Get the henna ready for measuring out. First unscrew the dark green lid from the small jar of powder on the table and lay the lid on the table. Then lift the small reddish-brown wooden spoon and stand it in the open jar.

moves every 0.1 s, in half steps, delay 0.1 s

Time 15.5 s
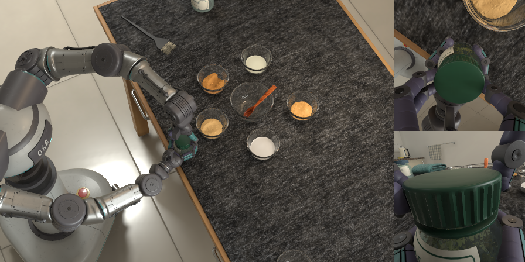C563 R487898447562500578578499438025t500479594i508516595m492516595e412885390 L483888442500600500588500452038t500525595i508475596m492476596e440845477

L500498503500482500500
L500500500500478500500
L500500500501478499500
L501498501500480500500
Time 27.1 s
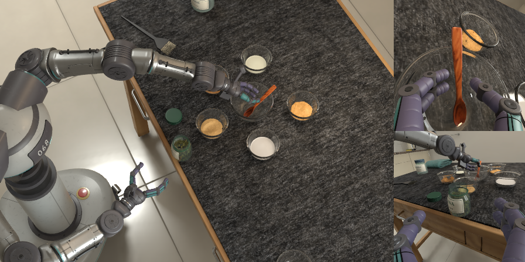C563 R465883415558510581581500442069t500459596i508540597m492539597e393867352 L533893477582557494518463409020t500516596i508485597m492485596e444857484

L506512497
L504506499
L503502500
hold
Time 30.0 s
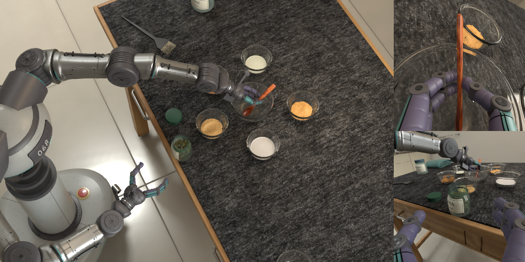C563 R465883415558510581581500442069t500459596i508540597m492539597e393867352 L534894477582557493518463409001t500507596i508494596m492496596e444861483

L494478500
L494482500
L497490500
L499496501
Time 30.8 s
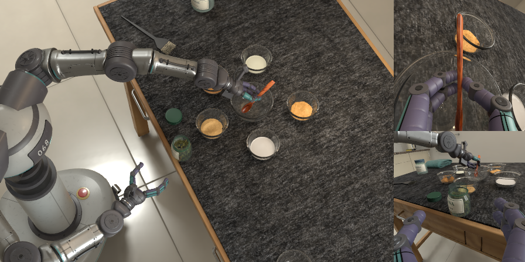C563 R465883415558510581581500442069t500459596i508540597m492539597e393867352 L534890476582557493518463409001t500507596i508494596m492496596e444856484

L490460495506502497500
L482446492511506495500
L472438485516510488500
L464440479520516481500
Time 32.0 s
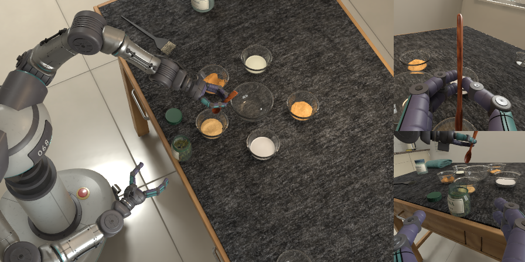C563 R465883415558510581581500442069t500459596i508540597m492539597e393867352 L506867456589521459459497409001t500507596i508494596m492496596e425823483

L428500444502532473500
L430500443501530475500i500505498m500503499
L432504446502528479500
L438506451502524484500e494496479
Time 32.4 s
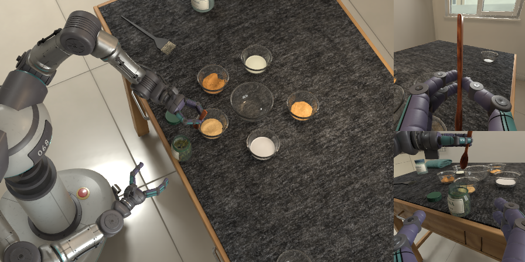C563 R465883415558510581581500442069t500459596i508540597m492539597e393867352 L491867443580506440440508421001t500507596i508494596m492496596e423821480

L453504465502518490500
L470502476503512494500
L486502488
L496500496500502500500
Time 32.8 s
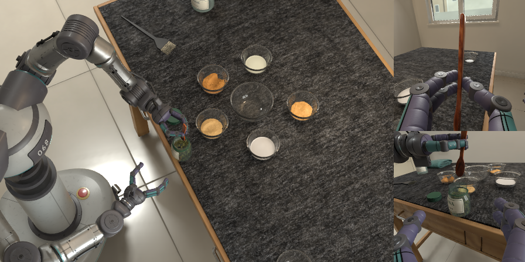C563 R465883415558510581581500442069t500459596i508540597m492539597e393867352 L484868437574503433433513427001t500507596i508494596m492496596e422821478

hold
hold
L501506501
L503518503
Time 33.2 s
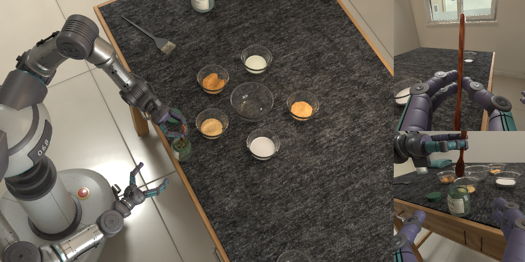C563 R465883415558510581581500442069t500459596i508540597m492539597e393867352 L484868437574503432433512427001t500507596i508494596m492496596e422821478

L501532504
L498540507
L495546510
L495546510
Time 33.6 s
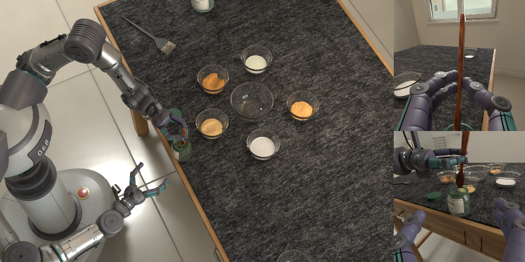C563 R465883415558510581581500442069t500459596i508540597m492539597e393867352 L483876438574503432433512427001t500507596i508494596m492496596e427826477

L494538508
L496528507
L496520504e509514492
L499512501t500497499i500503499m500503499
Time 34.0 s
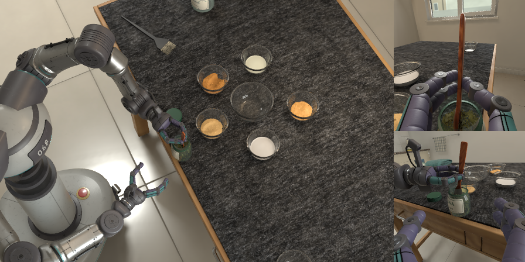C563 R465883415558510581581500442069t500459596i508540597m492539597e393867352 L482883440574503432433512427001t500507596i508494596m492496596e431830477

Lt500499500i500501500m500501500
Lt500501500i500499500m500499500
L499500501
Li500499500m500499500
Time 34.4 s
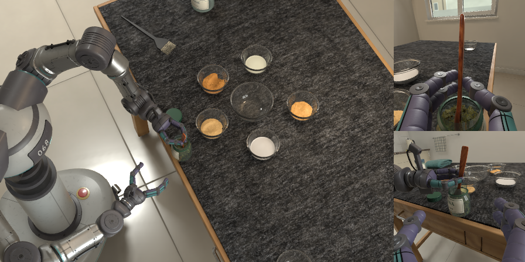C563 R465883415558510581581500442069t500459596i508540597m492539597e393867352 L482884440574503432433512427003t500509596i508493596m492495597e431831476

Lt500501500i500499500m500498500
Lt500503500i500497500m500497500
Lt500507500i500493500m500492500
Lt500506500m500492500
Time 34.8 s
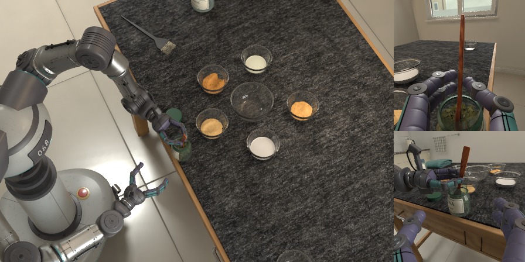C563 R465883415558510581581500442069t500459596i508540597m492539597e393867352 L482884440574503432433512427009t500511596i508491596m492491597e431831476

Li500495501
hold
hold
Li500499500
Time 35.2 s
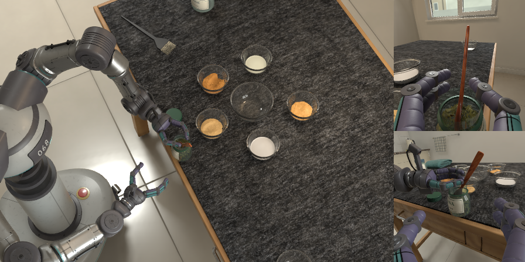C563 R465883415558510581581500442069t500459596i508540597m492539597e393867352 L482884440574503432433512427019t500515596i508486597m492486597e431831476

hold
hold
hold
hold
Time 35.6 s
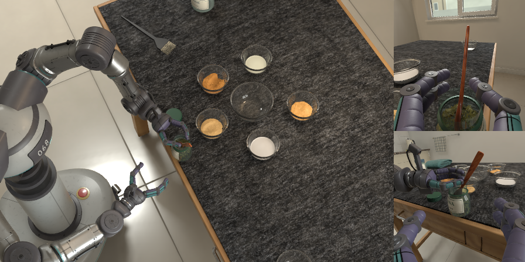C563 R465883415558510581581500442069t500459596i508540597m492539597e393867352 L482884440574503432433512427019t500516596i508485597m492485597e431831476

hold
hold
hold
hold
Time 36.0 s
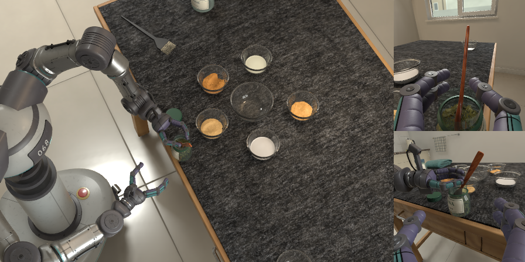C563 R465883415558510581581500442069t500459596i508540597m492539597e393867352 L482884440574503432433512427019t500516596i508485597m492485597e431831476

hold
L500498500501500501500
L500494497505500506500
L502488493512502513500
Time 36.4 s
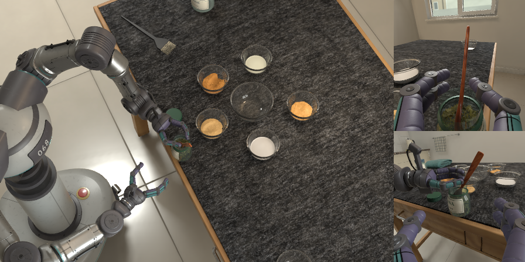C563 R465883415558510581581500442069t500459596i508540597m492539597e393867352 L482884440574506433432512427019t500516596i508485597m492485597e430830476

L503480489521504522500
L506474486525506529500
L508476485525506529500
L508482485522504523500t500498500i500502500m500502500
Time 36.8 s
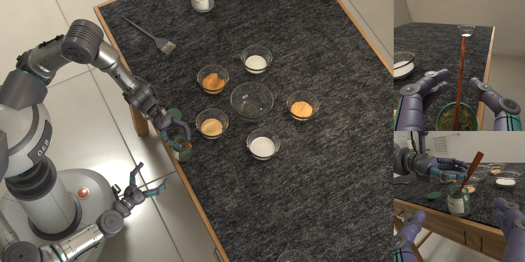C563 R465883415558510581581500442069t500459596i508540597m492539597e393867352 L484879437567531433427510432019t500516596i508485597m492485597e423822477

L507492487515502513500
L509500492t500495498i500504499m500504499
L506502495501500501500t500498500i500502500m500502500
Lt500496500i500505500m500505500
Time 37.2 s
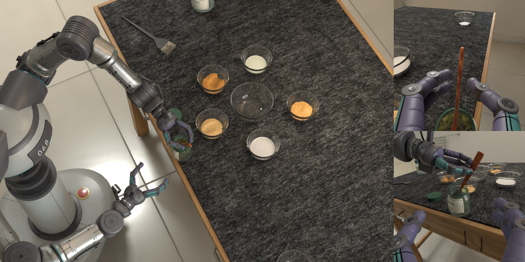C563 R465883415558510581581500442069t500459596i508540597m492539597e393867352 L485879435565539435426510433013t500512595i508488596m492488596e422821477

Lt500497501
Lt500496500i500505500m500505500
Lt500496500i500505500m500505500
Lt500495500i500505500m500505500
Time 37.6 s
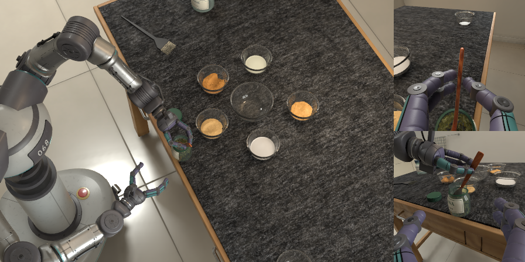C563 R465883415558510581581500442069t500459596i508540597m492539597e393867352 L485879435565539435426510433004t500508596i508493597m492493597e422821477

Lt500496500i500505500m500505500
Lt500499499i500501499m500501499
Lt500495497i500504498m500504498
Lt500494497
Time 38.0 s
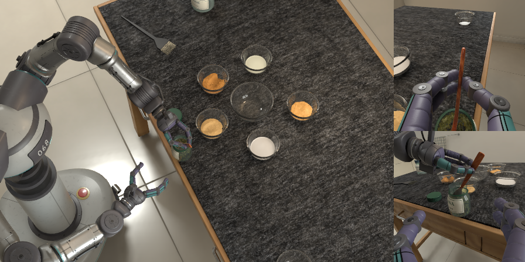C563 R465883415558510581581500442069t500459596i508540597m492539597e393867352 L485879435565539435426510433001t500507596i508495597m492494597e422821477

Li500504498m500505498
hold
hold
hold
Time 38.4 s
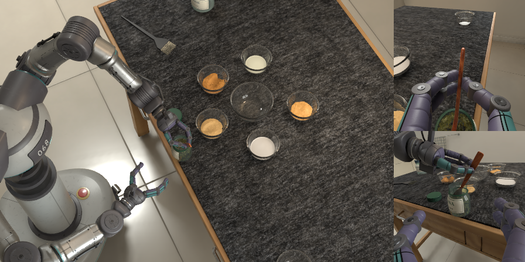C563 R465883415558510581581500442069t500459596i508540597m492539597e393867352 L485879435565539435426510433000t500507596i508495596m492495597e422821477

hold
hold
hold
hold
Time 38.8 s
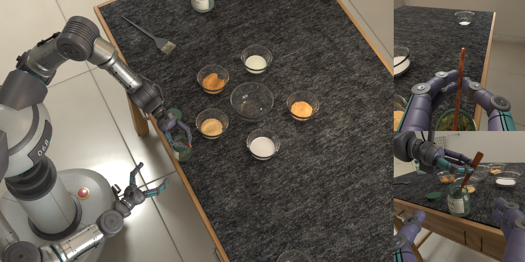C563 R465883415558510581581500442069t500459596i508540597m492539597e393867352 L485879435565539435426510433000t500507596i508495596m492495597e422821477

hold
hold
hold
hold
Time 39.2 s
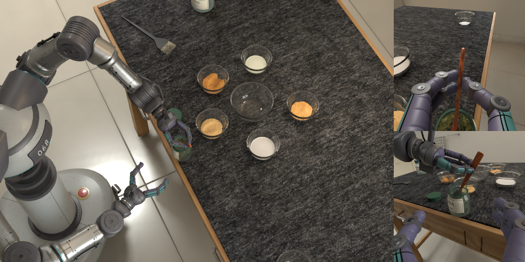C563 R465883415558510581581500442069t500459596i508540597m492539597e393867352 L485879435565539435426510433000t500507596i508495596m492495597e422821477

hold
hold
hold
hold
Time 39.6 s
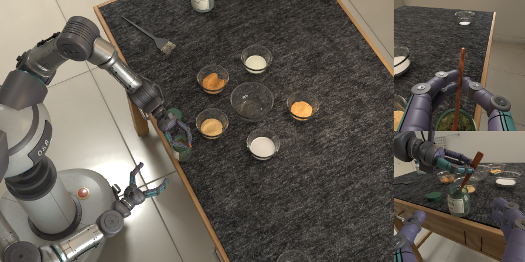C563 R465883415558510581581500442069t500459596i508540597m492539597e393867352 L485879435565539435426510433000t500507596i508495596m492495597e422821477

hold
hold
hold
hold
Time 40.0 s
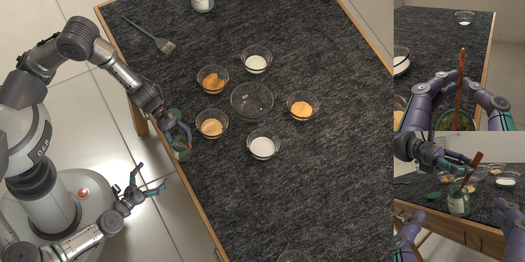C563 R465883415558510581581500442069t500459596i508540597m492539597e393867352 L485879435565539435426510433000t500507596i508495596m492495597e422821477

hold
hold
hold
hold
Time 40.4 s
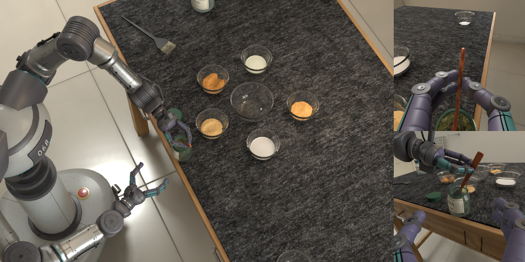C563 R465883415558510581581500442069t500459596i508540597m492539597e393867352 L485879435565539435426510433000t500507596i508495596m492495597e422821477

hold
hold
hold
hold
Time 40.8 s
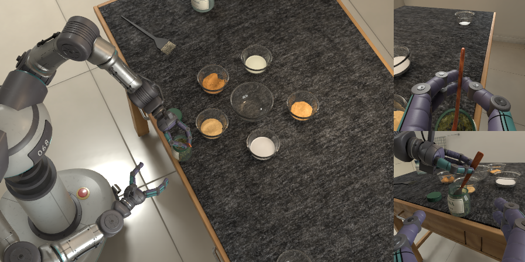C563 R465883415558510581581500442069t500459596i508540597m492539597e393867352 L485879435565539435426510433000t500507596i508495596m492495597e422821477

hold
hold
hold
hold
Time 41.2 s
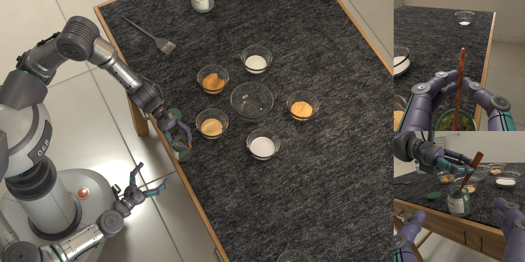C563 R465883415558510581581500442069t500459596i508540597m492539597e393867352 L485879435565539435426510433000t500507596i508495596m492495597e422821477

hold
hold
hold
hold
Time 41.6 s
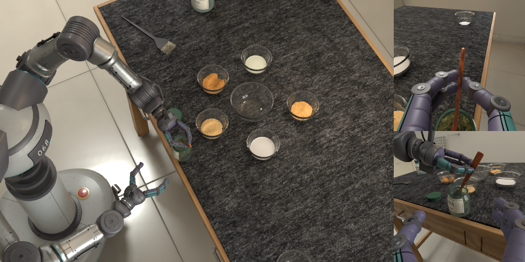C563 R465883415558510581581500442069t500459596i508540597m492539597e393867352 L485879435565539435426510433000t500507596i508495596m492495597e422821477

L497498503494500497500
L497496506487500493500
L497496508479498489500
L494496511474498486500
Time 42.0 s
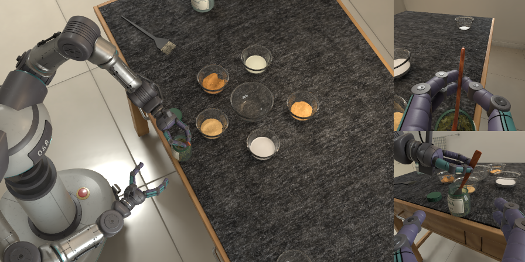C563 R465883415558510581581500442069t500459596i508540597m492539597e393867352 L485878436567530432427507432000t500507596i508495596m492495597e423822478

L494496514472498485500e518514508
L494498514471498484500
L493500513472500482500
L493504513475500482500
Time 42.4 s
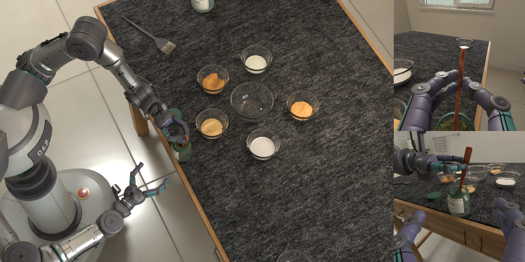C563 R465883415558510581581500442069t500459596i508540597m492539597e393867352 L483877438570507429428502430000t500507596i508495596m492495597e428826480

L495508510481500488500
L497512506487500493500
L497512503
L499508501499500499500
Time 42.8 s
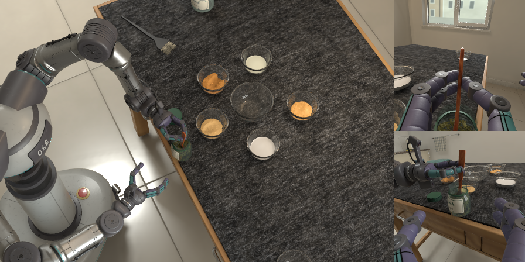C563 R465883415558510581581500442069t500459596i508540597m492539597e393867352 L483880440570495429429500430000t500507596i508495597m492495597e432831482

L499504501499500499500
hold
L499500499
hold
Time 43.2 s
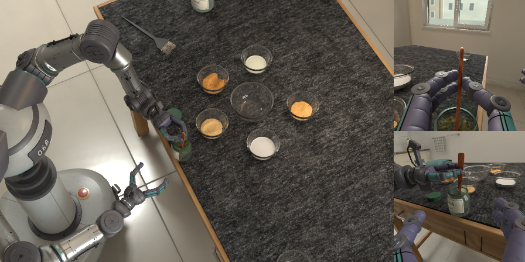C563 R465883415558510581581500442069t500459596i508540597m492539597e393867352 L482880440570494429429500430000t500507596i508495597m492495597e433832482

hold
hold
hold
hold
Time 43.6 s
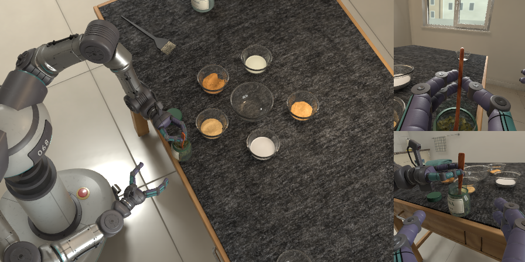C563 R465883415558510581581500442069t500459596i508540597m492539597e393867352 L482880440570494429429500430000t500507596i508495597m492495597e433832482

hold
hold
hold
hold
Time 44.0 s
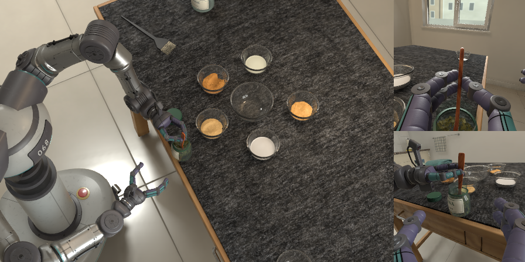C563 R465883415558510581581500442069t500459596i508540597m492539597e393867352 L482880440570494429429500430000t500507596i508495597m492495597e433832482

hold
hold
hold
hold
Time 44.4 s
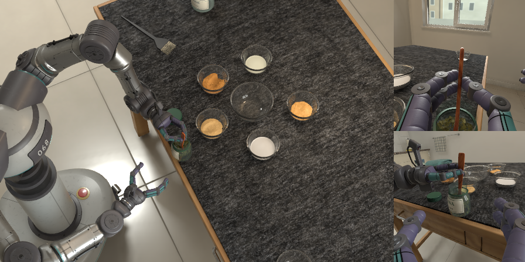C563 R465883415558510581581500442069t500459596i508540597m492539597e393867352 L482880440570494429429500430000t500507596i508495597m492495597e433832482

hold
hold
hold
hold
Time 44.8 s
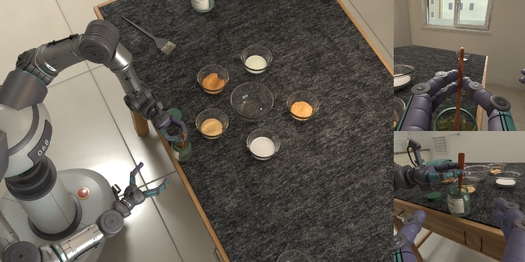C563 R465883415558510581581500442069t500459596i508540597m492539597e393867352 L482880440570494429429500430000t500507596i508495597m492495597e433832482

hold
hold
hold
hold
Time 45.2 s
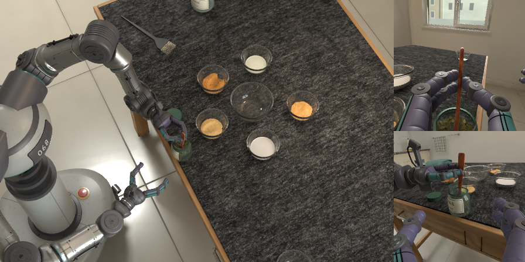C563 R465883415558510581581500442069t500459596i508540597m492539597e393867352 L482880440570494429429500430000t500507596i508495597m492495597e433832482

hold
hold
hold
hold
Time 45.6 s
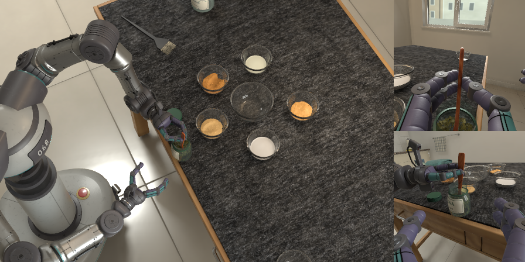C563 R465883415558510581581500442069t500459596i508540597m492539597e393867352 L482880440570494429429500430000t500507596i508495597m492495597e433832482

hold
hold
hold
hold
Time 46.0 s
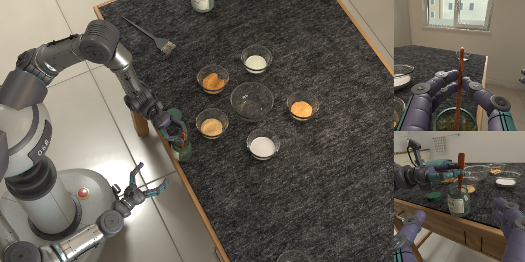C563 R465883415558510581581500442069t500459596i508540597m492539597e393867352 L482880440570494429429500430000t500507596i508495597m492495597e433832482

hold
hold
hold
hold
